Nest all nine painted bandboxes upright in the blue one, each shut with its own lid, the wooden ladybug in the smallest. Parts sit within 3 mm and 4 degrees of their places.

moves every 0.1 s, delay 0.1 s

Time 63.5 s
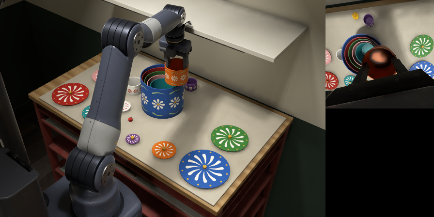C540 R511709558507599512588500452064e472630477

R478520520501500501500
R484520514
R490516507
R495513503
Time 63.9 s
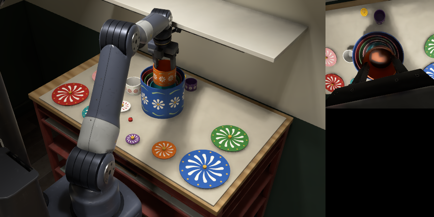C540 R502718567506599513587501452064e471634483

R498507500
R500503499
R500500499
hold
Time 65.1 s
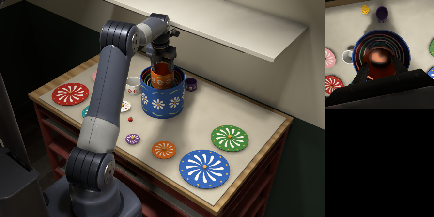C540 R502721567506599513588501452064e471635484

R500509499501500500500
R501521499
R501533499
R500538500
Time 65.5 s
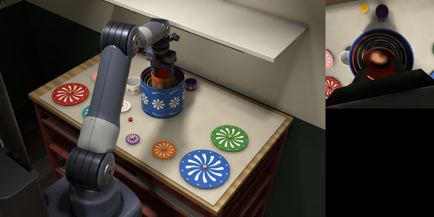C540 R502729567506599514588501452064e472637486

R499536499
R500529499501500500500
R500522499
R500514499
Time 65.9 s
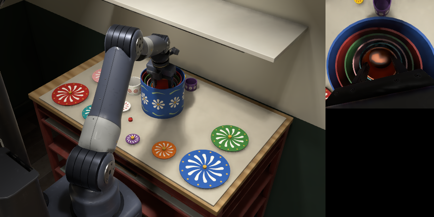C540 R502743567506599514587501452064e473642490

R499507498
hold
hold
R500500498500500500490
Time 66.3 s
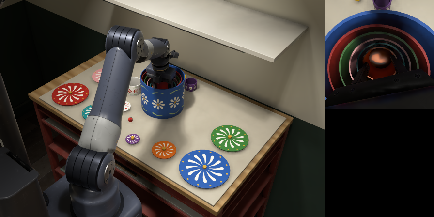C540 R502745567506599514587501452064e473643491

R500500499500500500490
R500500499500500500490
hold
R500498498500500500503
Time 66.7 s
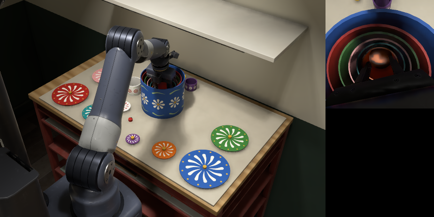C540 R502745567506599514588501452052e473643491

hold
hold
R500499499
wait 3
R500487499
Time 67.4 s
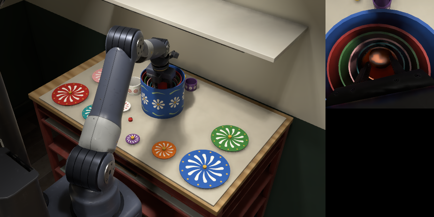C540 R502745567506599514588501452055e473643491

R500474499
R496461501
R492456504
R489457508
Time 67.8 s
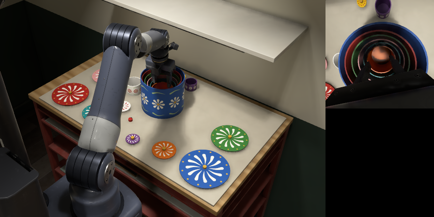C540 R500731569506599514588501452055e471638487

R488463509
R489473507
R491481505
R496489503
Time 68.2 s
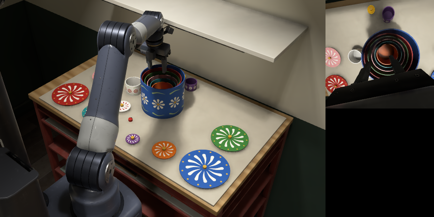C540 R495718572506599514588501452055e468636486

R499496500
hold
hold
B500501500
B500507500
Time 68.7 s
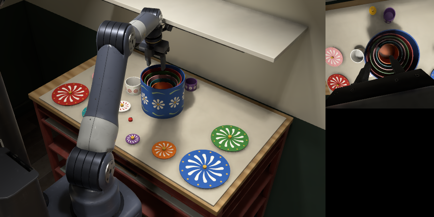C540 R495717573506599514588501452055e468636486

B500519500
B500533500
B501545500
B501553500
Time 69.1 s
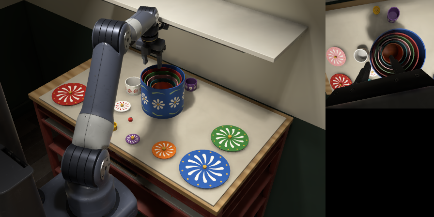C540 R487717579506599514588501452055e458636494

B501558500
B500562500
B500560500
B501557500
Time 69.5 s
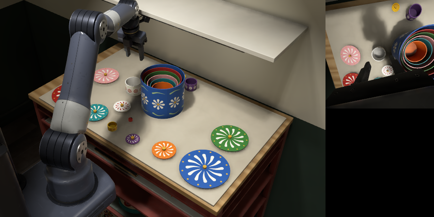C540 R470718593506599514588501452055e443636507

B501549500
B501539500
B500528500
B500514500
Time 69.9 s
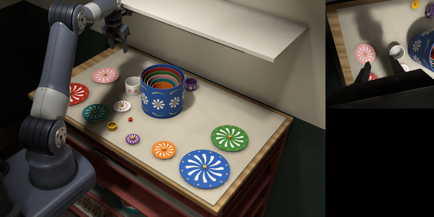C540 R453718607506599514588501452055e426636521

hold
hold
hold
hold
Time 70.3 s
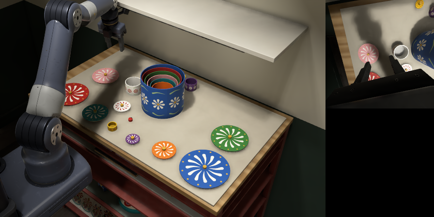C540 R451717609506599514588501452055e424636523

hold
hold
R502500498
R509507496501503498500
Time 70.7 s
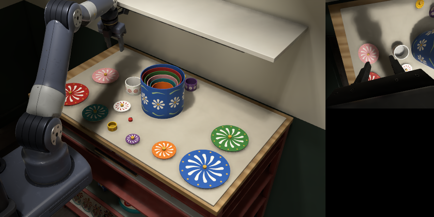C540 R451718609506599514588501452055e424636523

R518515493502506496500
R528523491503509493500
R536527490504511492477
R542530492504512492500
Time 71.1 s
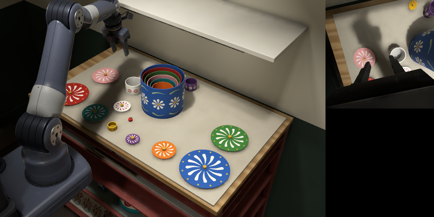C540 R460725607515598516582496443055e426637523

R546528495503513493460
R549525500502513494464
R550520503501513495500
R552517505501514496500
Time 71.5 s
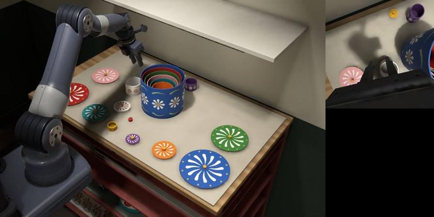C540 R480737606527595515569491428024e435646528

R552513506501514497500
R554510504501514498500
R554508501501514499500
R553504496502515500500
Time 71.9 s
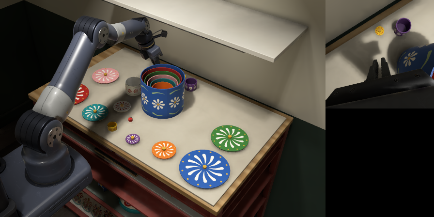C540 R503743608533594509552490415011e446662534

R552502490503515501500
R548499484504514503500
R544497479505514503500
R535499480504512503500
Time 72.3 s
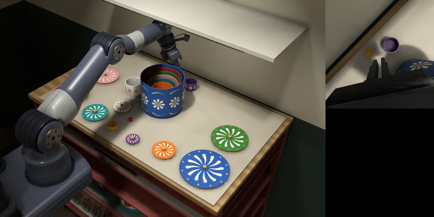C540 R525744604531595506532495406011e458675532

R527504483503509502500
R518510488503506501500
R509510492502503501500
R503507496
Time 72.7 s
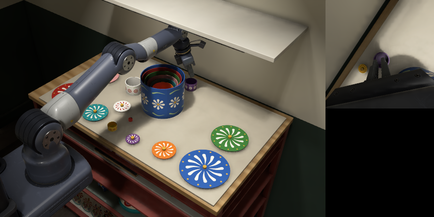C540 R535747597529595507521500402011e463680530

R501503499
hold
hold
R499499499
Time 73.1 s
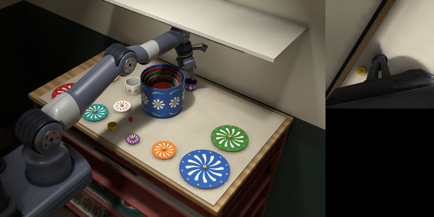C540 R536748597529596507520501402011e464681530

hold
hold
hold
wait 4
R497510500
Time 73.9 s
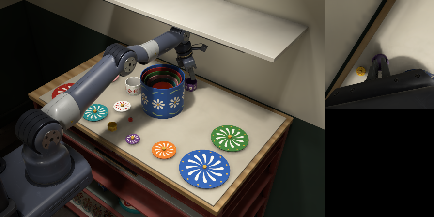C540 R536748597529595507520501402011e464681530

R496520501
R497521501
R499514500500500500516
R499507499
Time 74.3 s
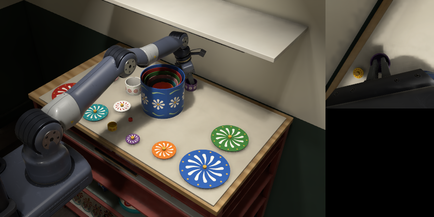C540 R535756598529596506520501402012e464684531

hold
hold
R500499499
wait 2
R496490501500499499500
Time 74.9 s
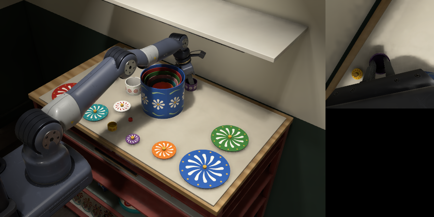C540 R535757598529596507520501402025e464684531

R490480505499497499500
R480475512498493498500
R470478517497490498500
R460482519497488498500
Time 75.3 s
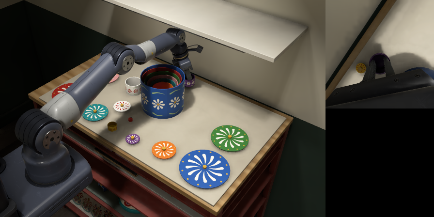C540 R531751600530595507525499403025e461679531

R455488518497486498500
R453491513497485498500
R451492506498485498500
R451491498499485499500
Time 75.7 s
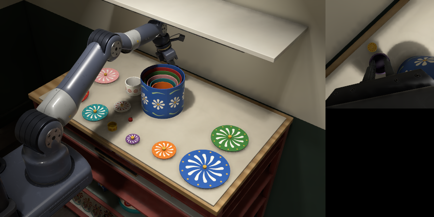C540 R512745608532594509545493411025e450667534

R452488490500485501500
R454486483500485502500
R456485478501485503500
R459486475501486504500
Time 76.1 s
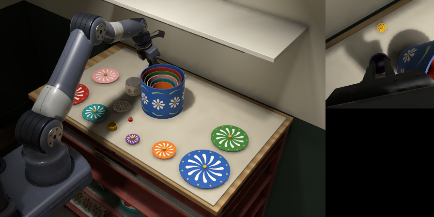C540 R489740604528595516566493425025e437644525

R463489475502486505500
R470496478502488504500
R476503482501491503500
R484508488500495502500
